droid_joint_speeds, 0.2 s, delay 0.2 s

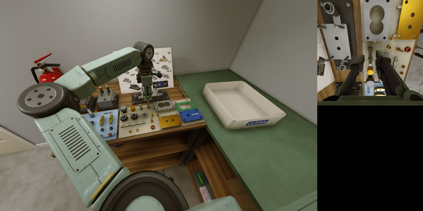R joints -40 108 82 97 72 96 35, 722 -96 112, 0 1 -100, -100 7 0, 30. Torso joints 598. Camera 235 -23 511, 68 -20 -70, -28 -96 0

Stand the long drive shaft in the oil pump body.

[0.00, -0.02, 0.02, 0.00, 0.02, -0.02, 0.00, 0.75, 0.000]
